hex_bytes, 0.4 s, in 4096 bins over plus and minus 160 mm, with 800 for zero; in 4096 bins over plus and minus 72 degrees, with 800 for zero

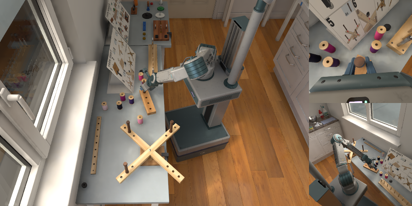R -70 1227 1078, -42 82 40, 69 -1 73, 29. Base. Camera 2065, 0 79 61, 100 0 0

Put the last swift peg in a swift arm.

81C8027D2800800800FFF800800800
